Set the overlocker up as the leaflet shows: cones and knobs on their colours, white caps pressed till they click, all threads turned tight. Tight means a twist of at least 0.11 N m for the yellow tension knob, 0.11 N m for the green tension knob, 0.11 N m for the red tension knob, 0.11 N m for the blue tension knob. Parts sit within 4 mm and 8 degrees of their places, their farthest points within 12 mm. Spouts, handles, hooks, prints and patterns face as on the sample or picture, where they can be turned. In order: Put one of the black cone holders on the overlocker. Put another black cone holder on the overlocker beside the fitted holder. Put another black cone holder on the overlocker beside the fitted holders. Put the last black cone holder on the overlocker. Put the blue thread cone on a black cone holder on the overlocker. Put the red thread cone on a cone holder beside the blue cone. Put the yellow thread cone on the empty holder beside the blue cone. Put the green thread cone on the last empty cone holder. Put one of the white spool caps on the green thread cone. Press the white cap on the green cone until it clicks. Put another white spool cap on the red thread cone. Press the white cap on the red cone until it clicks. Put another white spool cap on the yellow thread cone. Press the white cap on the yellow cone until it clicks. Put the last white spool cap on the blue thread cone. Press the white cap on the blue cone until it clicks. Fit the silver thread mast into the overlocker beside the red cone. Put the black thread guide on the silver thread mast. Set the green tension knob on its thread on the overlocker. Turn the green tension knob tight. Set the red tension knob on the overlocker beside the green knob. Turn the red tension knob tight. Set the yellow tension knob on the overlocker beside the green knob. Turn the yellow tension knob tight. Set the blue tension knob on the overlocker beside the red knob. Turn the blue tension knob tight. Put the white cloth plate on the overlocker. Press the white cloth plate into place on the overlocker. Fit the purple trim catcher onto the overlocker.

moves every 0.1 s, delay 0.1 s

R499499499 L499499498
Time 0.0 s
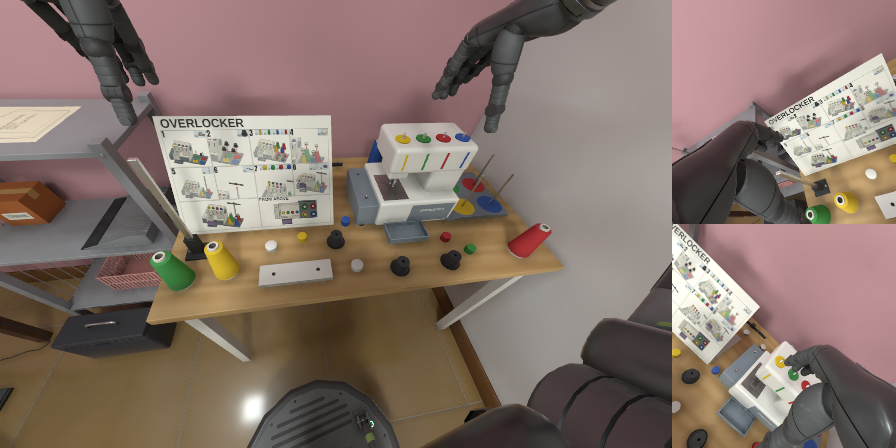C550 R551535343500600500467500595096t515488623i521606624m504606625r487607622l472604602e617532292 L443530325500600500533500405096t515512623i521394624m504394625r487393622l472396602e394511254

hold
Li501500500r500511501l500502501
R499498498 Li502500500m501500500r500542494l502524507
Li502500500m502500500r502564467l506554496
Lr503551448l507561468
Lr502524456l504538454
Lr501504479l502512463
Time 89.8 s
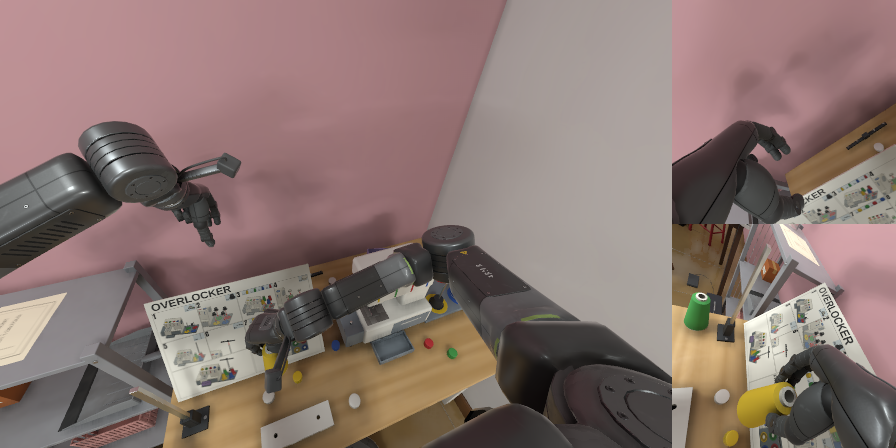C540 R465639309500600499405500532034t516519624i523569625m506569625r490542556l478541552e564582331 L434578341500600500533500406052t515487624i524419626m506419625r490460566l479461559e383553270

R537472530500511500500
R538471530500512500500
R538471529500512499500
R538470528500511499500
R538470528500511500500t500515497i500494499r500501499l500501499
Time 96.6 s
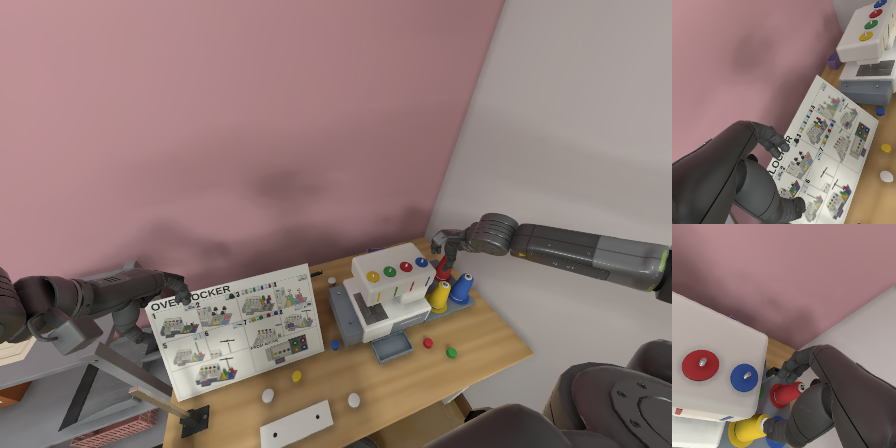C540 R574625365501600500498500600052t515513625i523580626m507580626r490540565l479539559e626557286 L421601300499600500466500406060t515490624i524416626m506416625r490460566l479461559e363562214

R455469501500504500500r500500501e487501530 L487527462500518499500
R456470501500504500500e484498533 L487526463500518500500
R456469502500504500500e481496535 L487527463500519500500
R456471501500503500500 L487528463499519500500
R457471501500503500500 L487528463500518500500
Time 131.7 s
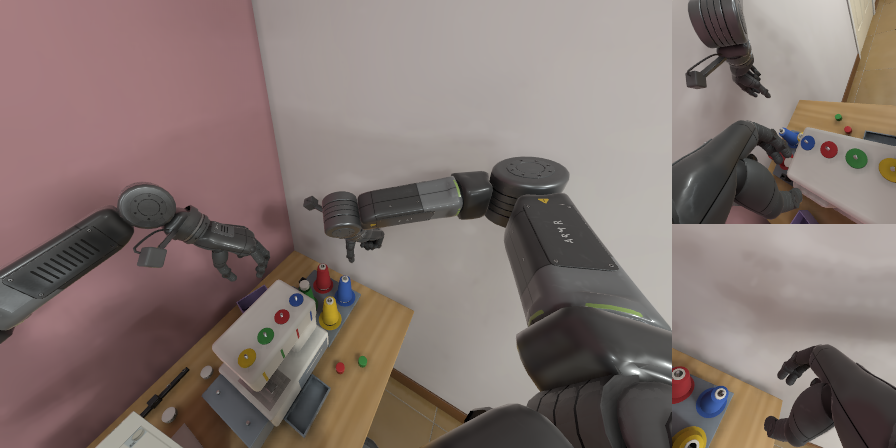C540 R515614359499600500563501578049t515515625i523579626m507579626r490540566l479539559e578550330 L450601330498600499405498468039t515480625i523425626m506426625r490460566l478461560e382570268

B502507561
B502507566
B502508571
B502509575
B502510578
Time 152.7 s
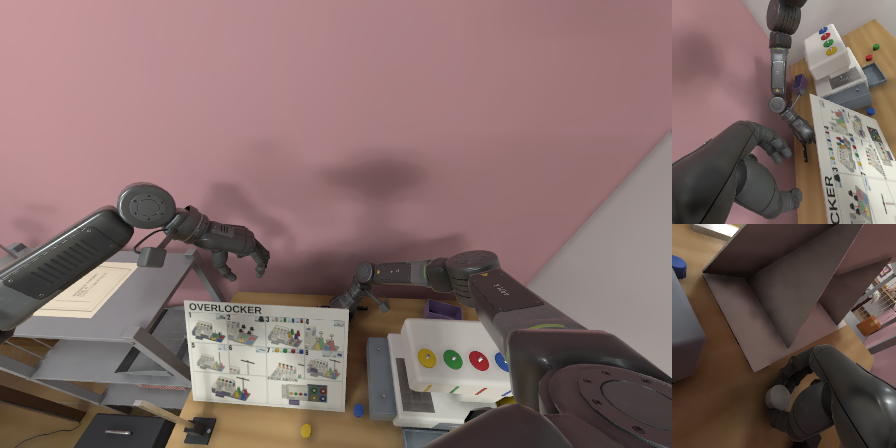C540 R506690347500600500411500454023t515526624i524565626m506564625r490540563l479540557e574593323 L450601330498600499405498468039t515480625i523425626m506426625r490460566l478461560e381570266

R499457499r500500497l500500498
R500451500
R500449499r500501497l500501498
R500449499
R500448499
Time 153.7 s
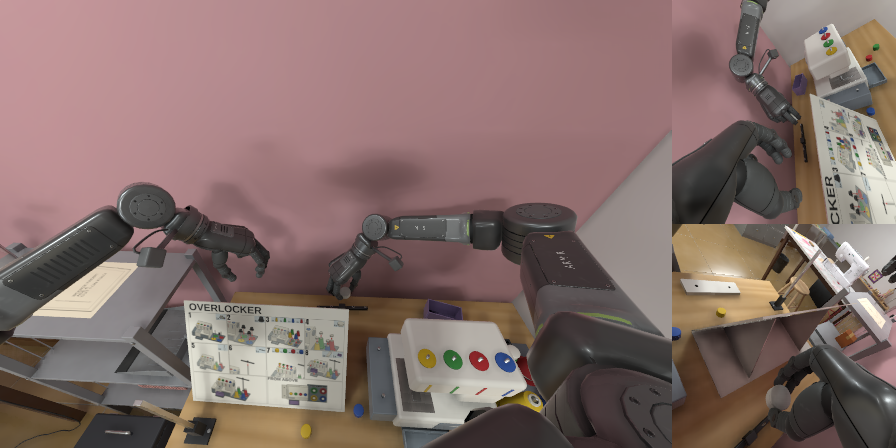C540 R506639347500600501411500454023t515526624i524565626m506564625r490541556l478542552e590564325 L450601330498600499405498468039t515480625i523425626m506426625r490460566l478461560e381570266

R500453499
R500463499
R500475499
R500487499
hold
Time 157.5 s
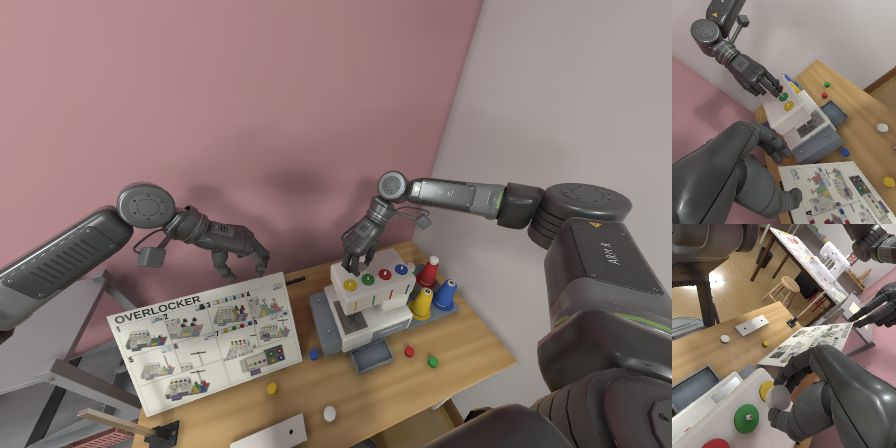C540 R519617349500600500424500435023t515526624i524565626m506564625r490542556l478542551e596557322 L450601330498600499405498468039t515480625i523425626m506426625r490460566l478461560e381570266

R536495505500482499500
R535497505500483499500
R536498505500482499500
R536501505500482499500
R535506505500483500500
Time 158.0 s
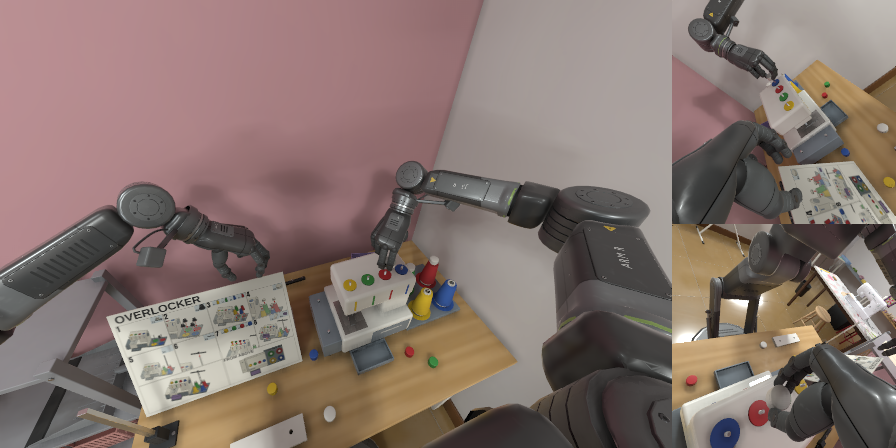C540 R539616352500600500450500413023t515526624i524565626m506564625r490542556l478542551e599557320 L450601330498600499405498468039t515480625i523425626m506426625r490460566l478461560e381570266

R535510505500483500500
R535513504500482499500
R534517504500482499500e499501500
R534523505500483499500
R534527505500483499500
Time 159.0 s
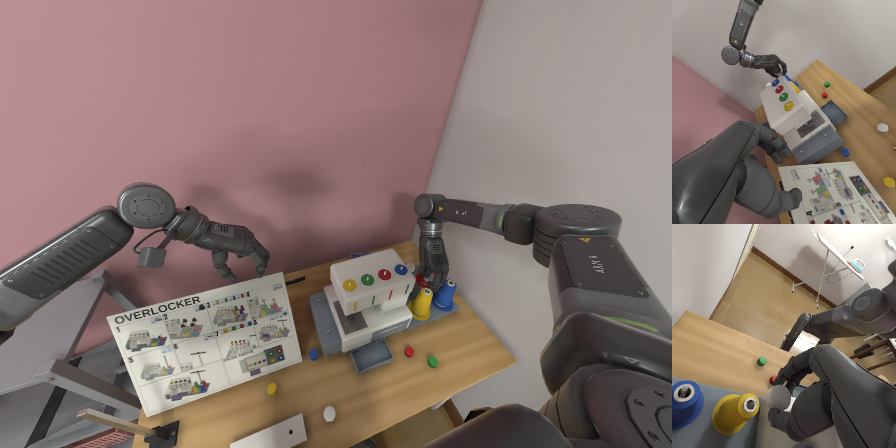C540 R573645358500600499505499400023t515526624i524565626m506564625r490542556l478542551e598565320 L449601330498600499405498468039t515480625i523425626m506426625r490460566l478461560e381570266

R502522499501498500500
R499510499
R499503499
hold
hold
hold
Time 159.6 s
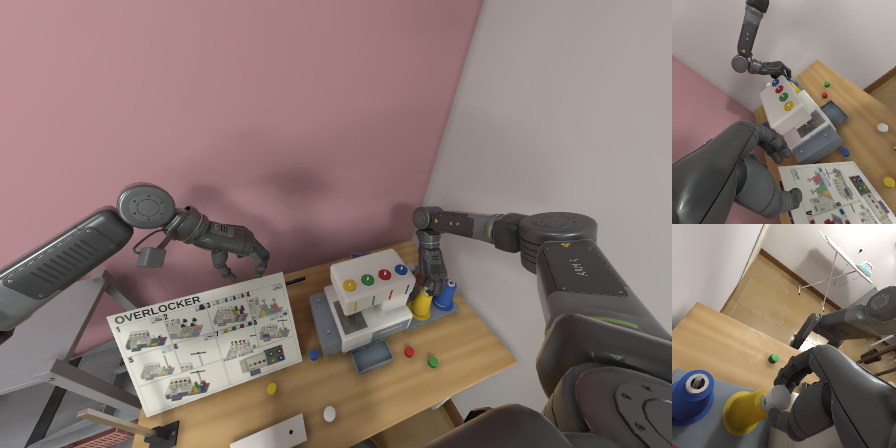C540 R574653358500600500508500400023t515526624i524565626m506564625r490542556l478542551e595570321 L450601330498600499405498468039t515480625i523425626m506426625r490460566l478461560e381570266

Ri498488496r500501500
R499497499
R499496499
hold
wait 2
R499502497
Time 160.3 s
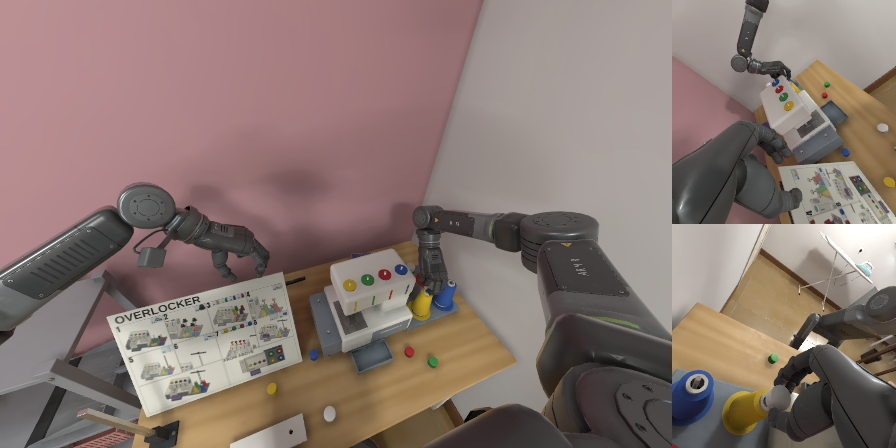C540 R574653358500600500508500400023t515526624i524564625m506564625r490543556l478542551e595570321 L450601330498600499405498468039t515480625i523425626m506426625r490460566l478461560e381570266

R499505497500500499500
R499506497
R499506498
R499506499
R500506499
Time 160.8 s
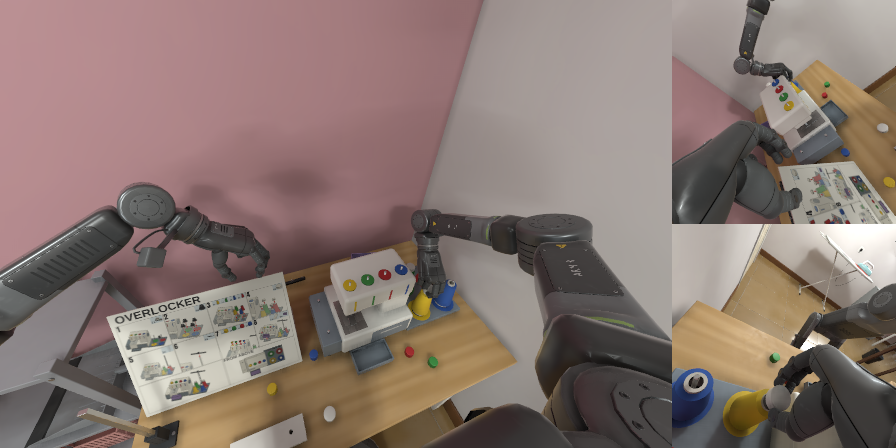C540 R574657358501600500508500400023t515526624i524564625m506564625r490543556l478542551e594572322 L450601330498600499405498468039t515480625i523425626m506426625r490460566l478461560e381570266

R500504499
hold
hold
Rt501513497i498492498m500494498
Rt500505499i499497499m500498499
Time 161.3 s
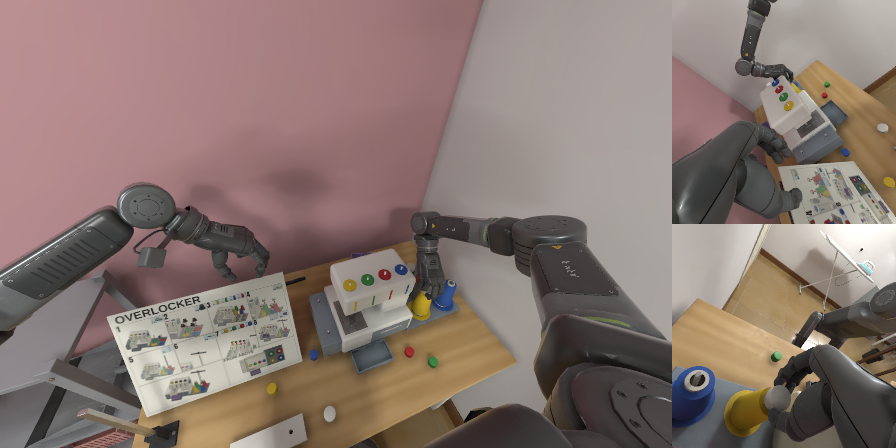C540 R574658358501600500508500400023t515525624i524564625m506564625r490543556l478542551e593572322 L450601330498600499405498468039t515480625i523425626m506426625r490460566l478461560e381570266

Rt500499500i500501500m500501500
Rt500499500i500501500
Rt500499500i500502500m500502500
Rt500498500i500502500m500502500
Rt500495500i500507500m500508500r500499501l500499501
Rt500494500i500508500m500509500r500500503l500500503
Rt501497500i500506500m500507500r500499504l500499503
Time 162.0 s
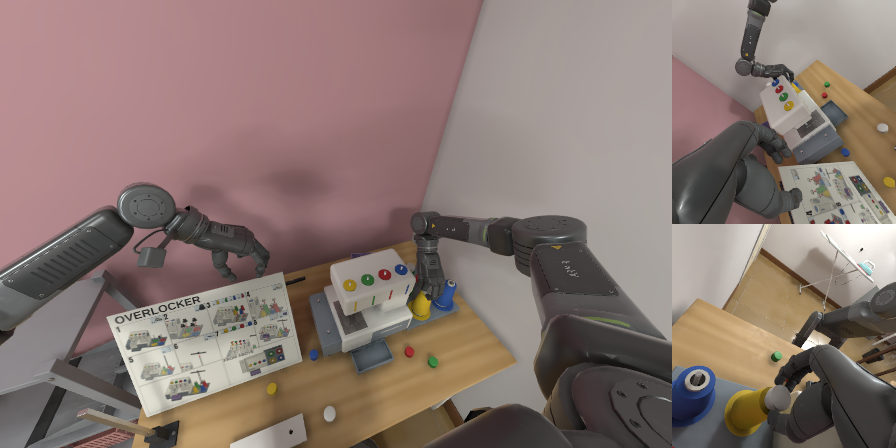C540 R574658358501600500508500400031t514522624i524569625m506568625r490543556l478541551e593572322 L450601330498600499405498468039t515480625i523425626m506426625r490460566l478461560e381570266

Rr500498507l501498506
R499497498
R499491498t500501500r500499505l500500503
R500485498r500500502l501500502
R501485493r500500502
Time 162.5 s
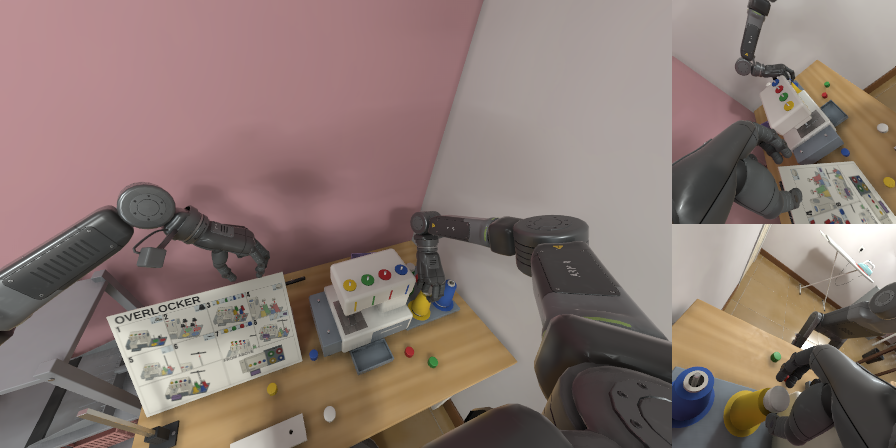C540 R574657357501600500508500400041t515519624i524575626m506575625r490540564l478539558e594572321 L450601330498600499405498468039t515480625i523425626m506426625r490460566l478461560e381570266

R501489487l501500501
R501494484l500500501
R501498484
R501502489
R500504496
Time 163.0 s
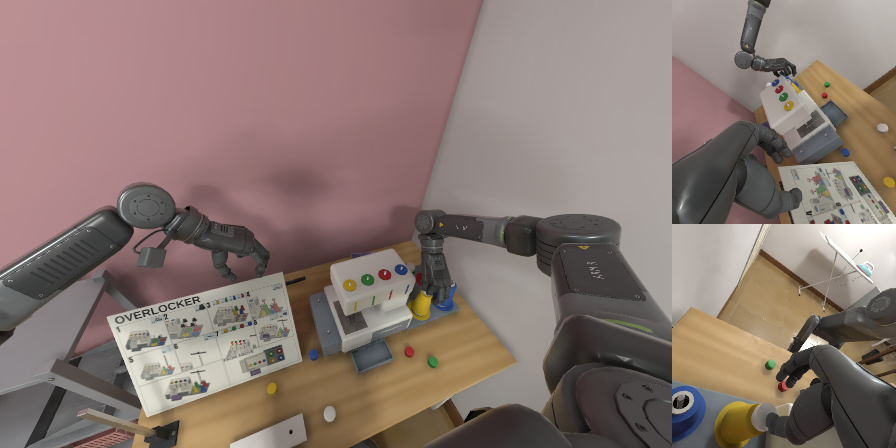C540 R575652352501600500508500400040t515519624i524575626m506575625r490540566l478539560e600569318 L450601330498600499405498468039t515480625i523425626m506426625r490460566l478461560e381570266

R499505499
R499505499
R499508499
R500511498 L500499499
R500513498t498498501
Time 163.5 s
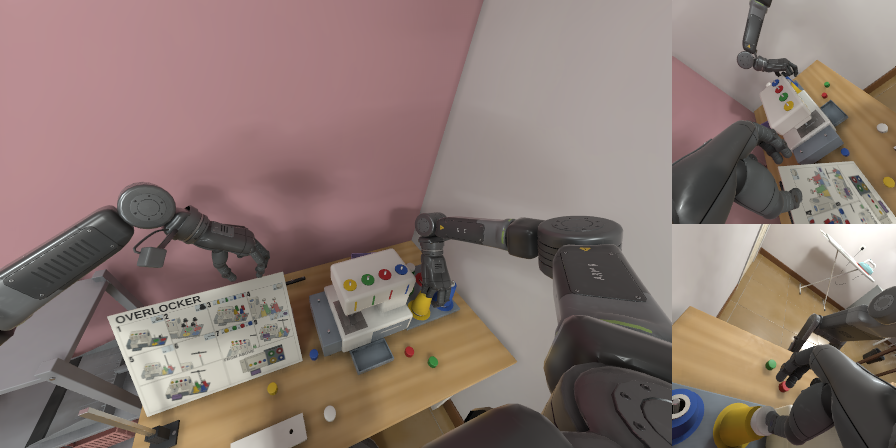C540 R575654352501600501507501400039t516521624i524575626m506575625r490540566l478539560e601569318 L450601331498600499405498468039t515480625i523425626m506426625r490460566l478461560e381570267

R501514498
R501515498t497497501
Rt497496501
Rt496495501
hold
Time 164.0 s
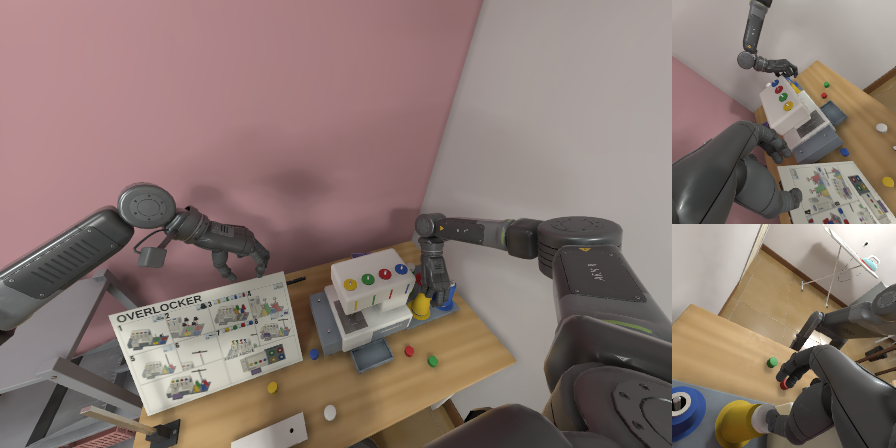C540 R575654353501600504507504400038t517522623i524575626m506575625r490540566l478539560e601569319 L450601331498600499405498468039t515480625i523425626m506426625r490460566l478461560e382570267

Rt496494502
Rt495494502
R501516498t495493502
hold
Rt494492502
hold
Rt494491502
R501513498t494487501i499503500m500503500
R500497498498500500500t493485501i499504500m500504500e500495501
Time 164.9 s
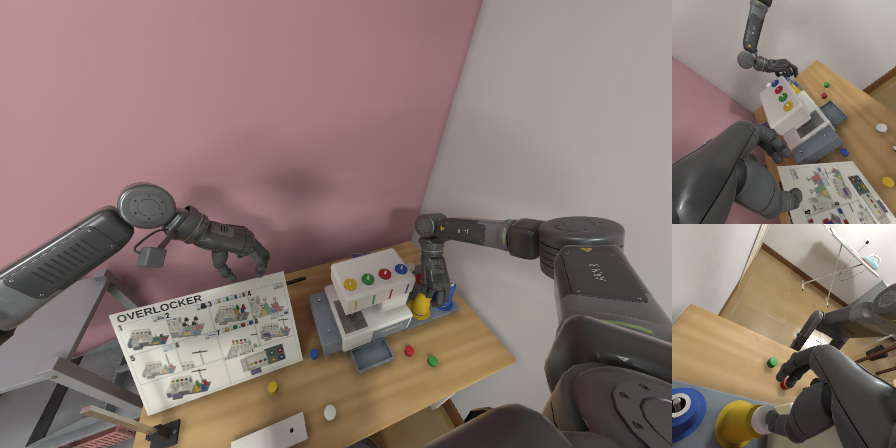C540 R575654353501600504507504400038t516521625i524575626m506575625r490540566l478539560e602569319 L450601331498600499405498468039t515480625i523425626m506426625r490460566l478461560e382570268

R498477499500500500500t493484500
R490459494500502500500t499495499i500502500
R482452485499503500500t504505499
R476453477499504500500t505508499
R472459474499505500500
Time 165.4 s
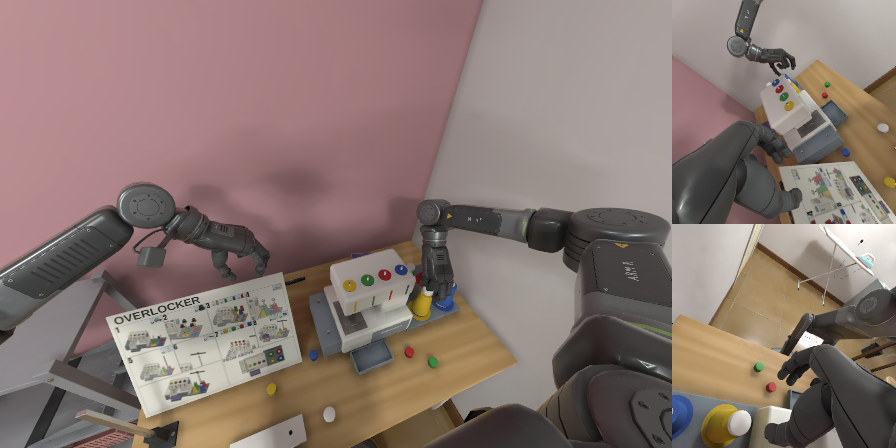C540 R569638347501600505504505400053t513511625i523579625m506579625r490540566l478539560e606562314 L449601330498600499405498468039t515480625i523425626m506426625r490460566l478461560e381570266

R467474471499506500500
R462489469499507501500
R462508469498508501500
R463523469499508501500e491507508
R463529468499507501500
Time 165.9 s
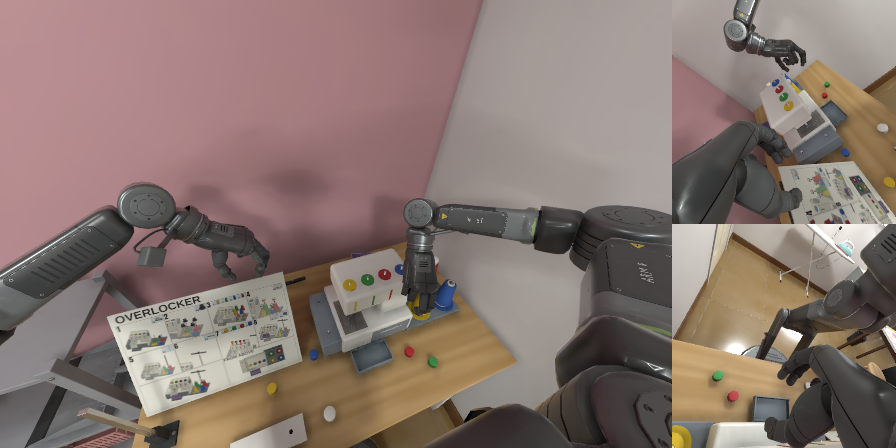C540 R549634330502600503490503401049t515514624i523579625m506579625r490540566l478539560e606561314 L449601330498600499405498468039t515480625i523425626m506426625r490460566l478461560e381570266

R464529469499506501500
R464530469500507501500
R464531469500507501500
R464530470500507501500
R464529470500507501500
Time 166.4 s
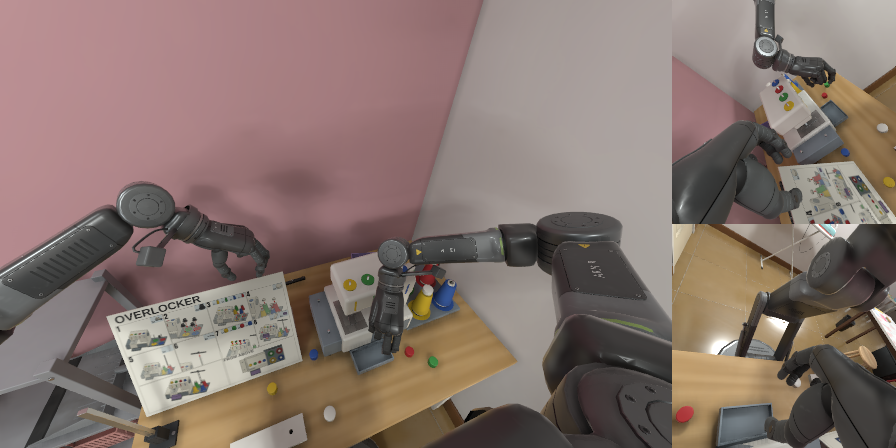C540 R531648316502600502479502402049t515514624i523579625m506579625r490540566l478539560e600568319 L450601330498600499405498468039t515480625i523425626m506426625r490460566l478461560e381570266

R465529470499506501500
R465529470499506501500e473521510
R465530470500507501500e471522509
R464530469500507501500
R465529470500507501500
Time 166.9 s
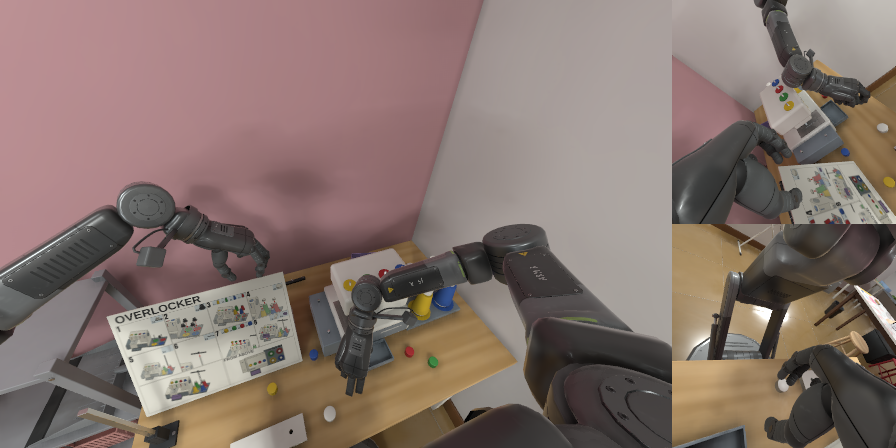C540 R510667298501600500466501406049t515514624i523579625m506579625r490540566l478539560e582582325 L450601330498600499405498468039t515480625i523425626m506426625r490460566l478461560e381570266

R465528470500506501500
R469527473500506501500
R476525478500505501500
R486523487
R495520495
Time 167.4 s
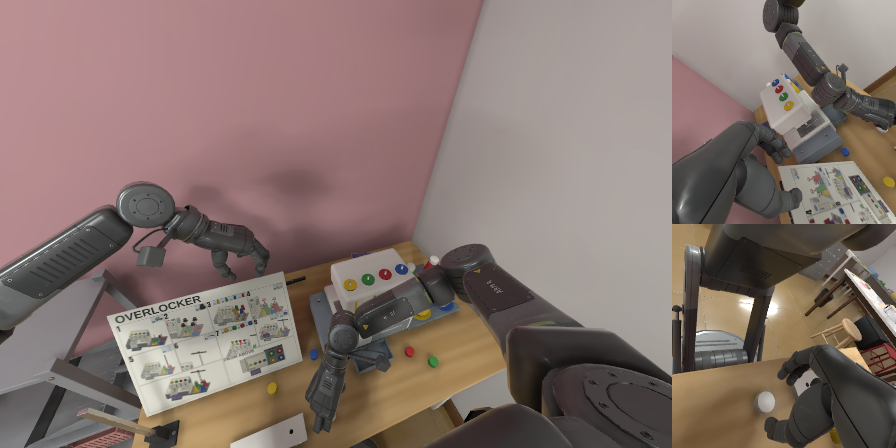C540 R496681286501600500457500410049t515514624i523579625m506579625r490540566l478539560e568596324 L450601330498600499405498468039t515480625i523425626m506426625r490460566l478461560e382570266

R500512499
hold
hold
hold
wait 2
R501500500
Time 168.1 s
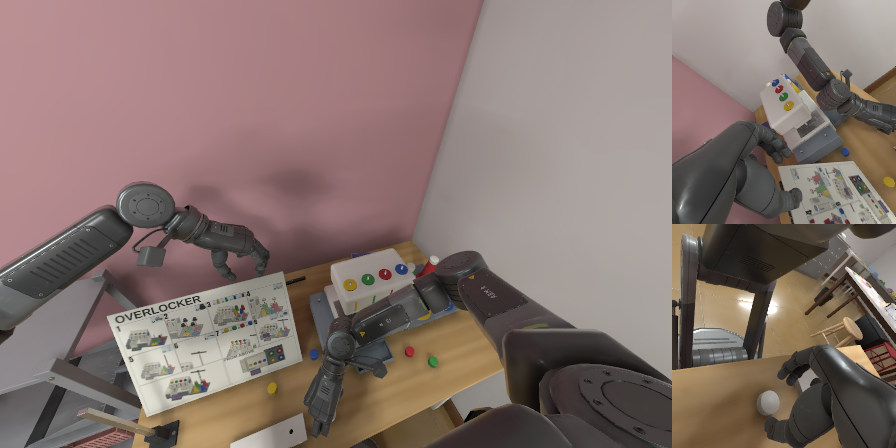C540 R495685286500600500457500410049t515514624i523579625m506579625r490540566l478539560e568597323 L450601330498600499405498468039t515480625i523425626m506426625r490460566l478461560e381570266

hold
hold
R501499500
hold
hold
R500504499t500504500i500495500m500495500
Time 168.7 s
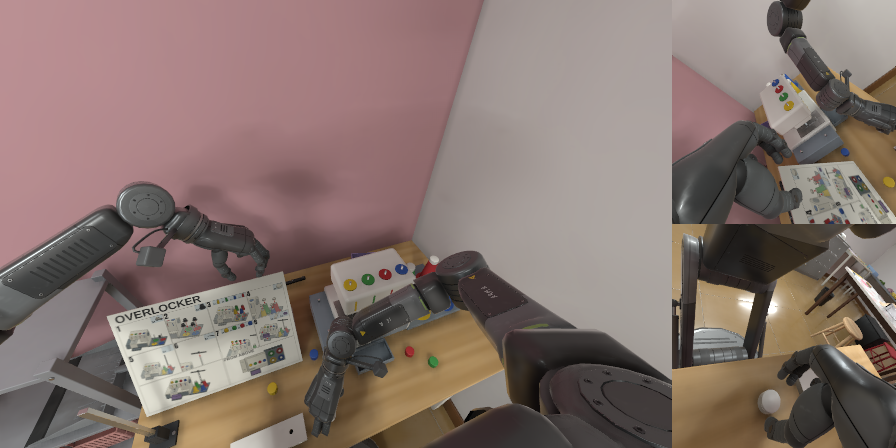C540 R496685286500600500457500410049t515514624i523579625m506579625r490540566l478539560e568597323 L450601330498600499405498468039t515480625i523425626m506426625r490460566l478461560e381570266

R500510499
R500513499t500504500i500495500
R500513500t500504500i500495500m500495500
R500510500i500495500
R500507499t500503500i500495500m500495500
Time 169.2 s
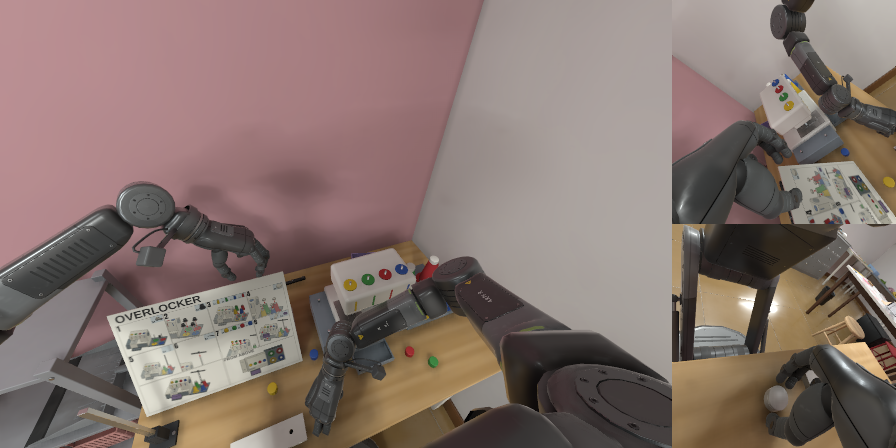C540 R496691286500600500457500410036t515520624i523571626m506571625r490540566l478539560e566601321 L450601330498600499405498468039t515480625i523425626m506426625r490460566l478461560e381570266

R500503499t500504500i500494500m500495500
Ri500495500m501495500
Rt500504500i500494500m501495500
Rt500504500i500494499m500495500
Rt500499500i500499499m500498500
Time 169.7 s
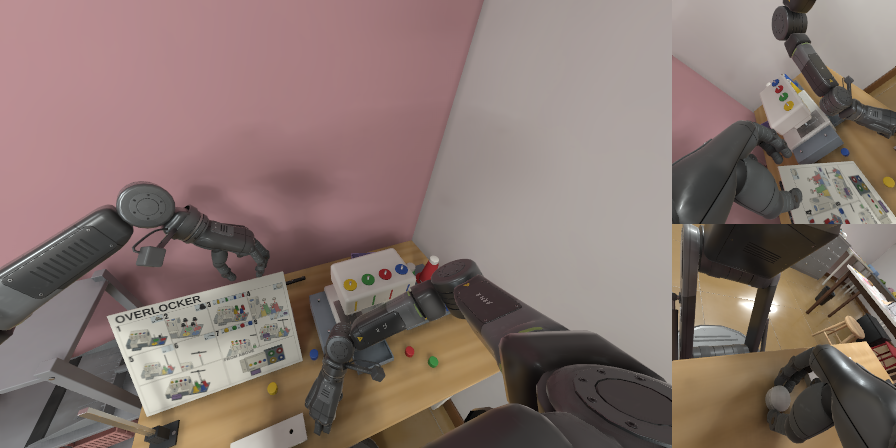C540 R495692286500600500457500410027t515523624i524565626m506564626r490540566l478539560e566601321 L450601330498600499405498468039t515480625i523425626m506426625r490460566l478461560e381570266

Rt500506499i499496499m500498499r500500499l501500499
Rt501513497i499494498m500496498r500500497l501500497
Rt502519496i499491498m499493497
Rr500500497l501500497
R501498499i499490497m500492497r500500497l501500498
R501489499m500492497l501500498
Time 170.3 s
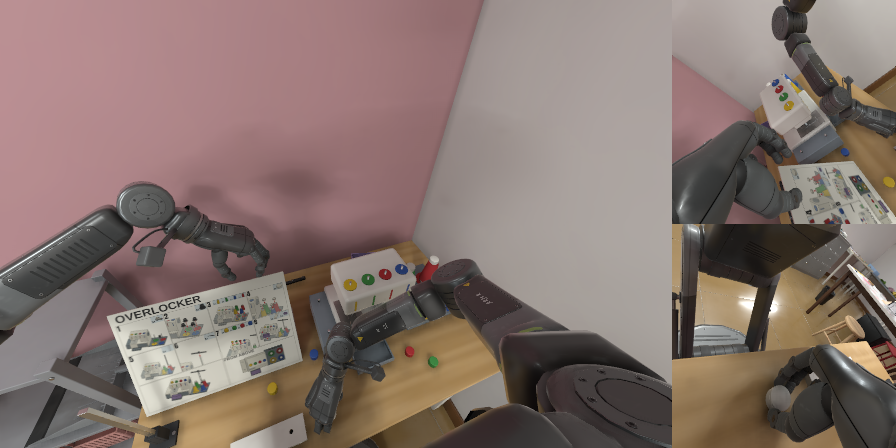C540 R496692286500600500457500410024t515525624i524565626m506564625r490540562l479539556e566601321 L450601330498600499405498468039t515480625i523425626m506426625r490460566l478461560e381570266

R502479500t501516496r500500497l500500498
R508473506500498500500l500500498
R516471512500496500500e516478508
R525469518500493500500r500501497l500501498e522474507
R532468523500491500500e527472505
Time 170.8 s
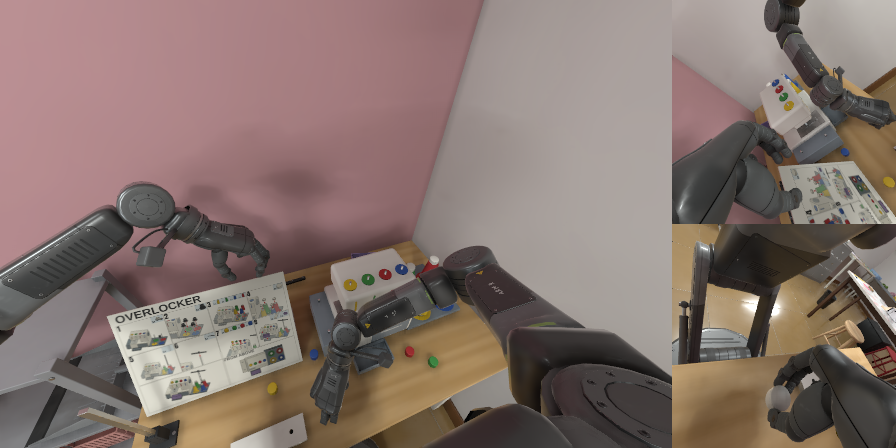C540 R501680290500600500461500408024t515525624i524564625m506564625r490540559l479539553e571594324 L450601330498600499405498468039t515480625i523425626m506426625r490460566l478461560e381570266

R535468527500490500500
R536468527500489500500
R537468527500489499500t501517495r500501499l500501499
R537470528499489499500
R537471529499489499500
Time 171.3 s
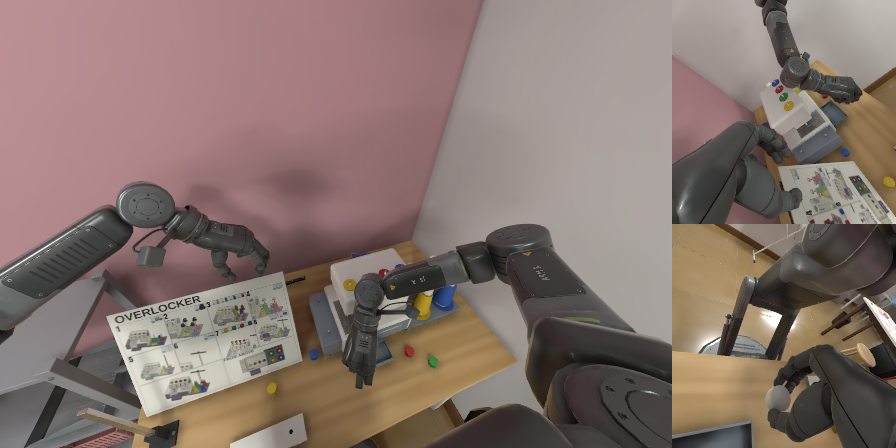C540 R520663305500600501480500402024t515525624i524564625m506564625r490541557l478541552e587579324 L450601330498600499405498468039t515480625i523425626m506426625r490460566l478461560e381570266

R537472529500489499500r499501499
R537472529501489499500
R538473528500489499500
R538474528500489499500
R537474529500489500500
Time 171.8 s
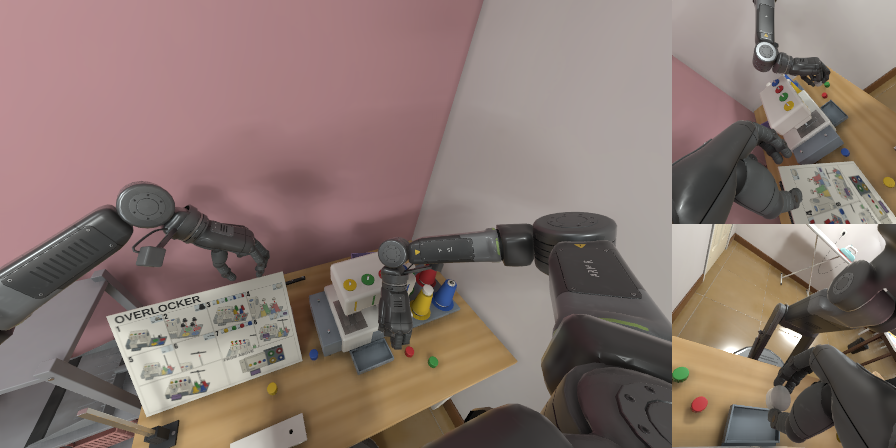C540 R542646322499600500502500400024t515525624i524564625m506564625r490542556l478541551e601567318 L450601330498600499405498468039t515480625i523425626m506426625r490460566l478461560e381570266

R538475531500488499500e511484493
R539479530500488499500e509486494
R541485531501488499500e507490495
R542491532501488499500
R542498533500488499500
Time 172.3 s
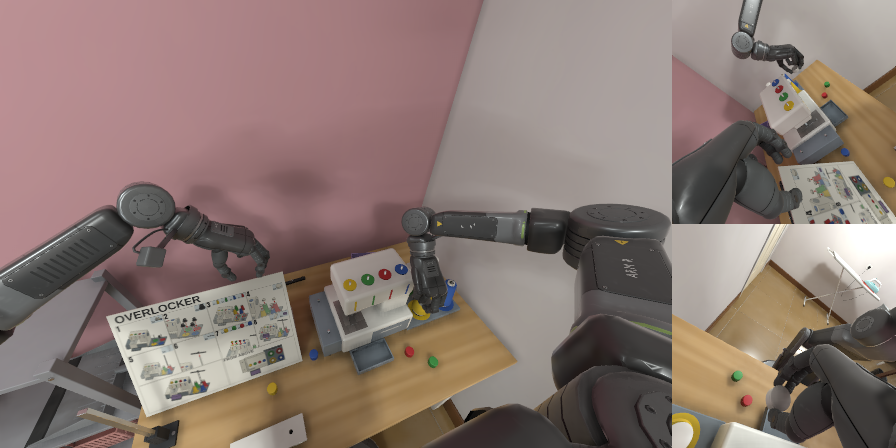C540 R564637339499600500524500403024t515525624i524564625m506564625r490542556l478541551e606561314 L450601330498600499405498468039t515480625i523425626m506426625r490460566l478461560e381570266

R542505533500487499500
R542511533501487499500
R541515532501488499500
R540516531501488499500
R539516531501488498500
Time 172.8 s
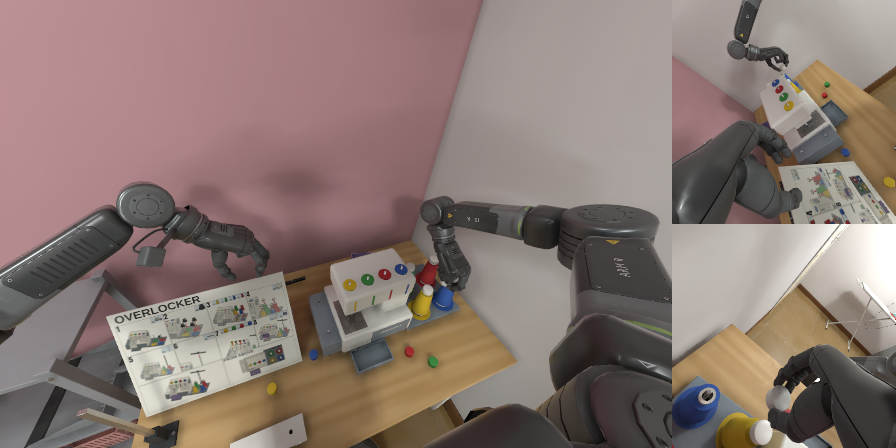C540 R585642356499600499544500410024t515525624i524564625m506564625r490542556l478541551e604562316 L449601330498600499405498468039t515480625i523425626m506426625r490460566l478461560e381570266

R534516526501489498500
R525516519501492499500
R514518511502495499500
R504519503
R500512499
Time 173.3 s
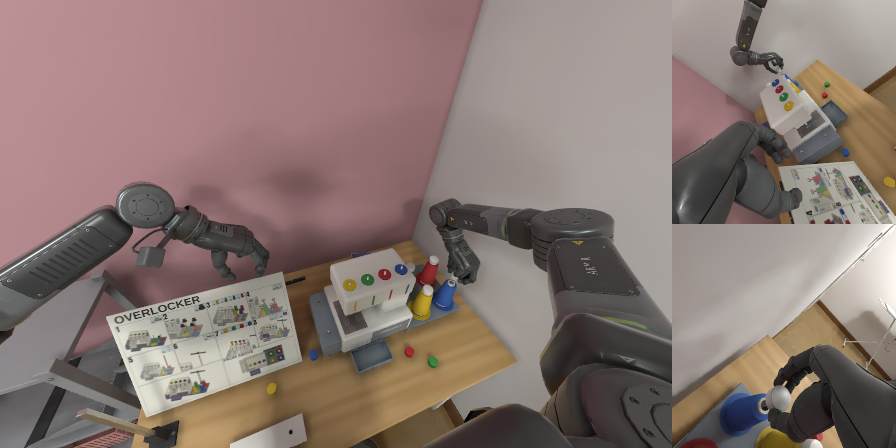C540 R599652366500600500556500417024t515525624i524564625m506564625r490542556l478541551e597568320 L449601330498600499405498468039t515480625i523425626m506426625r490460566l478461560e381570266

hold
R499499499t502517496i498490497r500501500
R499499499500500500500
hold
hold
hold
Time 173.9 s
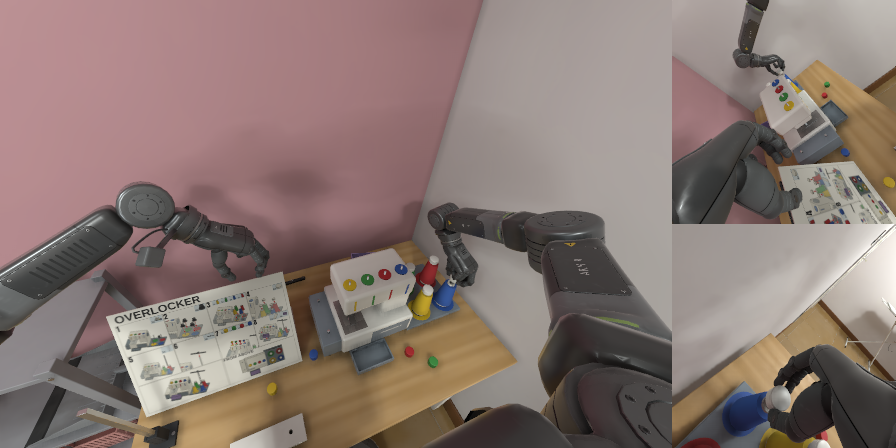C540 R599654366500600500556500417024t515525624i524564625m506564625r490543556l478541551e597569320 L449601330498600499405498468039t515480625i523425626m506426625r490460566l478461560e381570266

hold
R499498498
R499497498
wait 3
R499500498501500499500
R499502497502500499500
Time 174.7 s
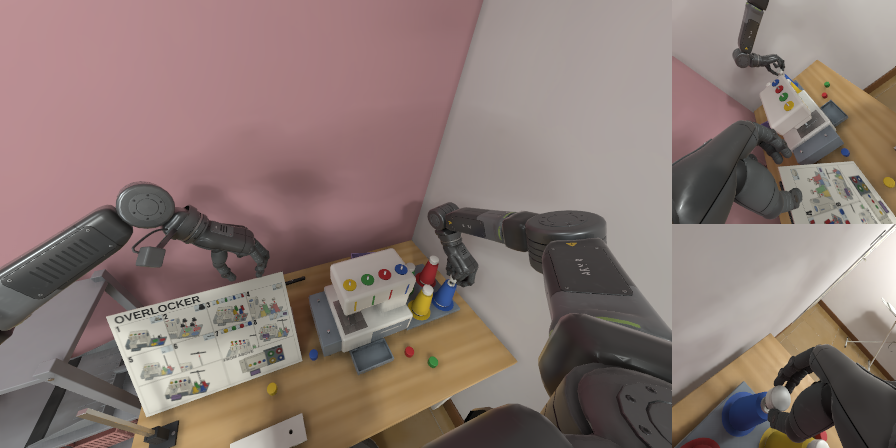C540 R599653366500600500556500417024t515525624i524564625m506564625r490543556l478541551e597569320 L449601330498600499405498468039t515480625i523425626m506426625r490460566l478461560e381570266

R500504497
R500505498
R499507499
R499507499
R499505498
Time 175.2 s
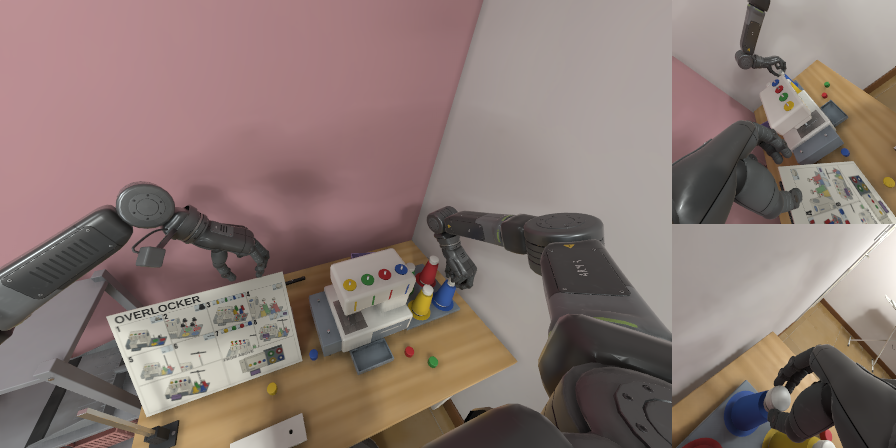C540 R599657366501600502556501417024t515525624i524564625m506563625r490543556l478541551e597570320 L449601330498600499405498468039t515480625i523425626m506426625r490460566l478461560e381570266

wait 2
Rt501514497i498492498m500495498
R500499499t500505499i499497499m500498499
Rt500499500i500501500m500501500
Rt500499500i501501500m500501500
Rt500499500i500502500m500502500
Rt500498500i500503500m500503500
Rt500495500i500507500m500508500r500499501l500499501
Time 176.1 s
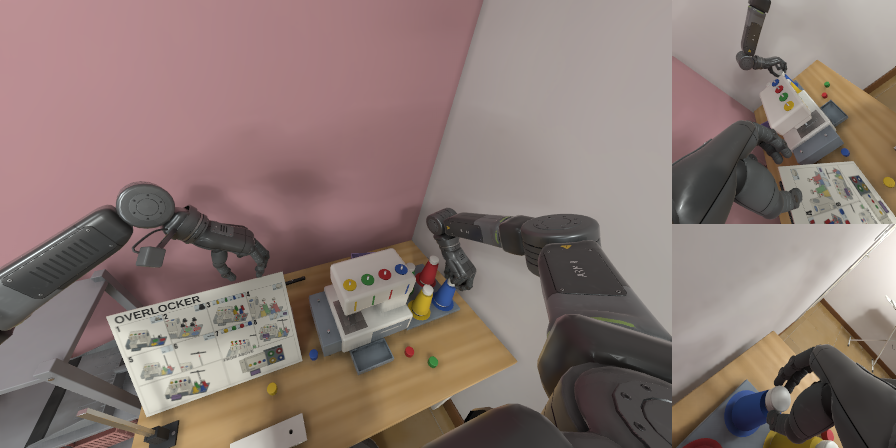C540 R599658366501600502556501417028t515522624i524566625m506565625r490543556l478541551e596570320 L449601330498600499405498468039t515480625i523425626m506426625r490460566l478461560e381570266

Rt500494500i500507500m500508500r500498504l501498503
Rt500497500r500499503l501498505
Rt500501500r500499507
R499497499i500501500e498496502
R499491499r500499505l500500502
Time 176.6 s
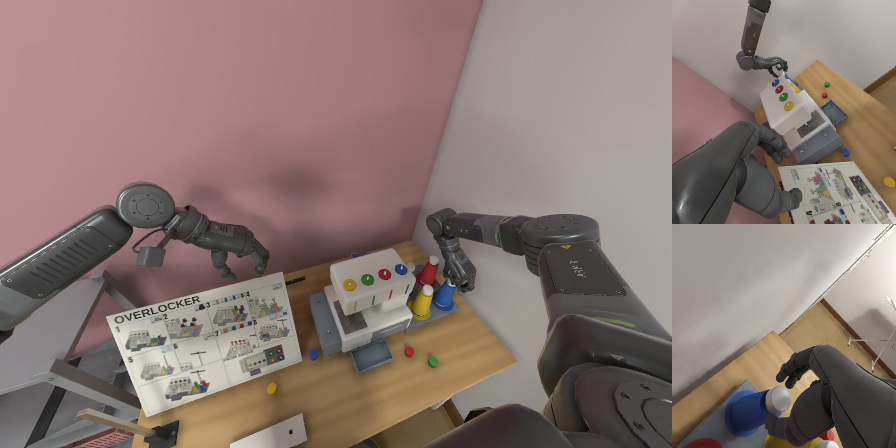C540 R599658366501600502556501417041t515517624i524574625m506573625r490541561l479539555e596571320 L449601330498600499405498468039t515480625i523425626m506426625r490460566l478461560e381570266

R500486498m500501501r500500502l500500502
R503485494r500500502
R506488489l500500502
R508493487
R508499487
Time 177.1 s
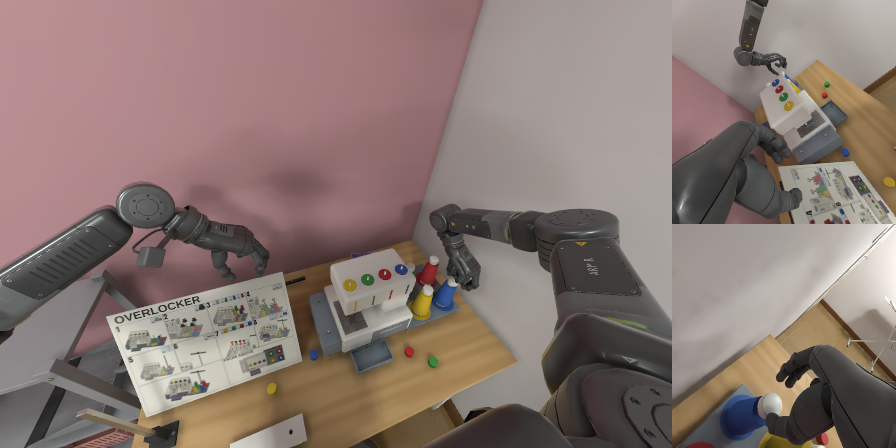C540 R600653364501600502556501417040t515519624i524574625m506575626r490540566l478539558e600566318 L449601330498600499405498468039t515480625i523425626m506426625r490460566l478461560e381570266

R504503491l501500501
R501504496
R500504499
R499506499
R499509499
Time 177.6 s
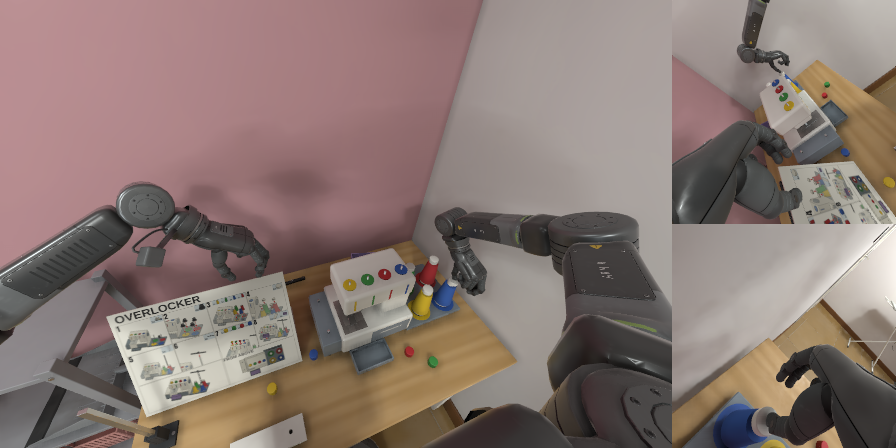C540 R602654361501600502556501417039t515520624i524574625m506575626r490540566l479539560e603566316 L449601330498600499405498468039t515480625i523425626m506426625r490460566l478461560e381570266

R500512499
R501515498
R501516498t499498501
R501516497
Rt499497502
